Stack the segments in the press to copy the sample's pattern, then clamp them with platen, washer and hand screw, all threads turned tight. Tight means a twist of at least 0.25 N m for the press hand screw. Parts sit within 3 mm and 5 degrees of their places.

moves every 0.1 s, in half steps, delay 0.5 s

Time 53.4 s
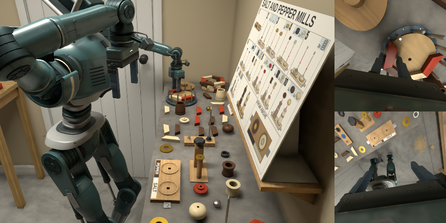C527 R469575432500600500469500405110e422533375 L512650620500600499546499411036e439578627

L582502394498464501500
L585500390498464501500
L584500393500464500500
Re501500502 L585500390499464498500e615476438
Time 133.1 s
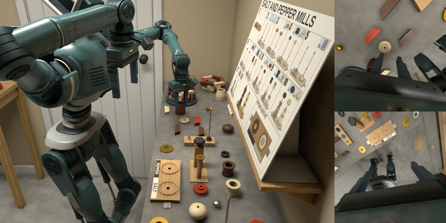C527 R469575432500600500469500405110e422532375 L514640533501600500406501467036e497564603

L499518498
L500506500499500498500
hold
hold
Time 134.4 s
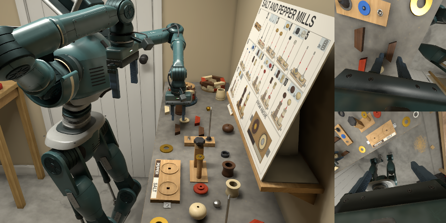C527 R469575432500600500469500405110e422533375 L511649520500600500400500503036e508567589

hold
hold
L500500500
hold
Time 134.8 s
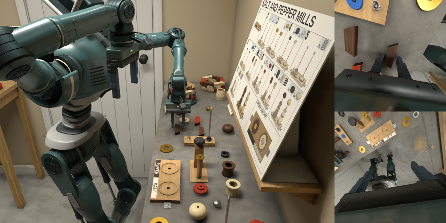C527 R469575432500600500469500405110e422533375 L511660520500600500400500503036e509571587

L500500500500500500464
hold
hold
hold
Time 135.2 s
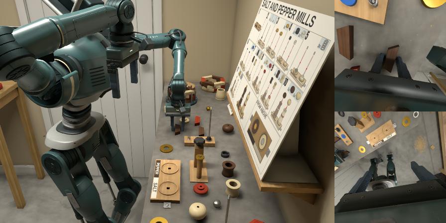C527 R469575432500600500469500405110e422533375 L511662520500600500400500503036e510572587

hold
hold
hold
hold
L500490500
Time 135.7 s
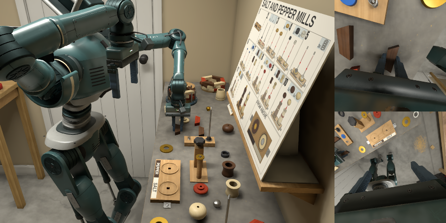C527 R469575432500600500469500405110e422533375 L511662520500600500400500503023e510572587

L500474500
L500450500
L501430502500498500500
L501420508500496500500
L501424522501490502500
L501444546501482502500
L501468572500472500500e444494566
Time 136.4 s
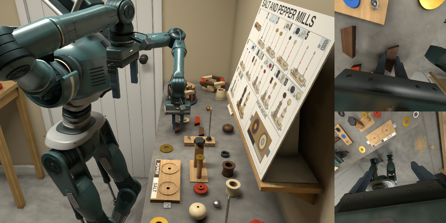C527 R469575432500600500469500405110e422533375 L511658520500600500400500503023e509571587

L502488598502462499500e424506584
L500498614502454499500
L500500623501450502500
L500502624501450502500
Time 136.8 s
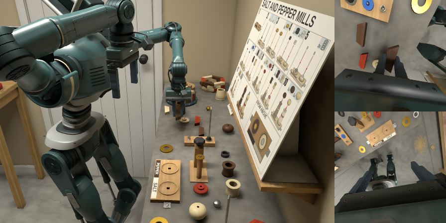C527 R469575432500600500469500405110e422533375 L511641525500600500400500496023e503564597

L502502628502448499500
L502500628502448499500
L503500626502450499500
L501502620503452501500e408538515
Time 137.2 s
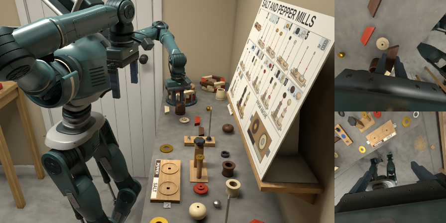C527 R469575432500600500469500405110e422533375 L511640545500600499405500469023e489566611

L501502602503460501500
L502502578502470499500
L500506555502480499500
L501506532502488499500
